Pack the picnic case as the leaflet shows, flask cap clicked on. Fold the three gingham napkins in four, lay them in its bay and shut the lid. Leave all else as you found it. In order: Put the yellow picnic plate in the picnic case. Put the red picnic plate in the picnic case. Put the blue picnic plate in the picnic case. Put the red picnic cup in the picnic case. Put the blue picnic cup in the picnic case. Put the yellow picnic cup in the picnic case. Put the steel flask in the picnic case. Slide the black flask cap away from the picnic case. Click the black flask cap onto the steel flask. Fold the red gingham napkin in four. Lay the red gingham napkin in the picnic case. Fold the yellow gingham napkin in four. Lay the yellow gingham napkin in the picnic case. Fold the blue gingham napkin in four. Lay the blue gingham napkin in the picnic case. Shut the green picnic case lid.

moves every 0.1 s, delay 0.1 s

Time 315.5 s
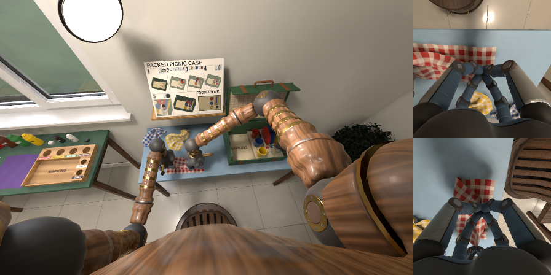C557 R483729342500600500437500422007t500487675i511498673m499513674r488500674e567598357 L436729342500600500436500423005t500513674i511502673m499489673r490499672e428670239

hold
Le511501502
hold
Le509501503
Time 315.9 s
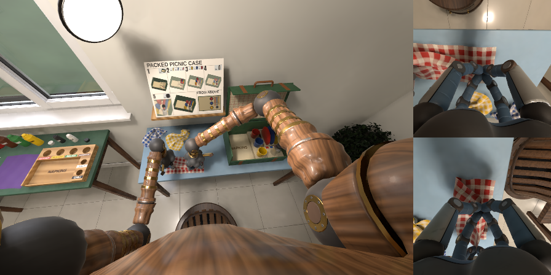C557 R483729342500600500437500422007t500487675i511498673m499513674r488500674e567598357 L436729342500600500436500423005t500513674i511502673m499489673r490499672e431671239

hold
Le508501503
hold
Le507500503
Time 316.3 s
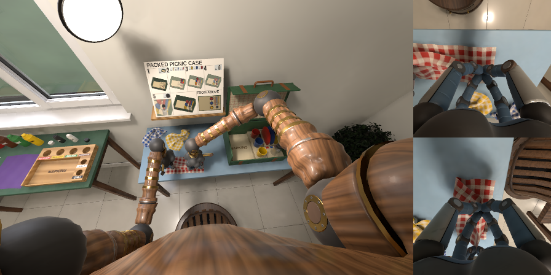C557 R483729342500600500437500422007t500486675i511498673m499513674r488500674e567598357 L436729342500600500436500423005t500513674i511502673m499489673r490499672e434671239

hold
hold
Le507500502
hold
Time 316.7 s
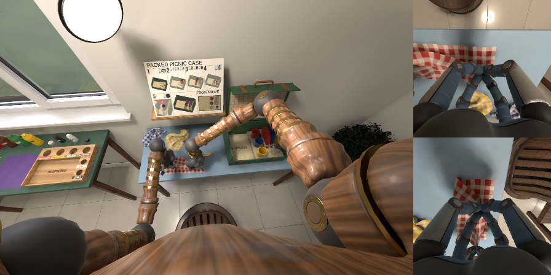C557 R483729342500600500437500422007t500486675i511498673m499513674r488500674e567598357 L436729342500600500437500423005t500513674i511502673m499489673r490499672e435671239

hold
Le506501503
hold
hold
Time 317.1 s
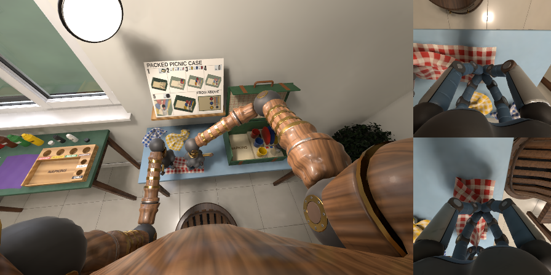C557 R483729342500600500437500422007t500486675i511498673m499513674r488500674e567598357 L436729342500600500436500423005t500513674i511502673m499489673r490499672e437671239

hold
Le506500503
hold
hold
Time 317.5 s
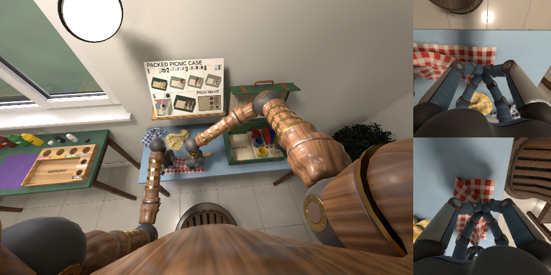C557 R483729342500600500437500422007t500486675i511498673m499513674r488500674e567598357 L436729342500600500436500423005t500513674i511502673m499489673r490499672e438671239

hold
Le505500503
hold
hold
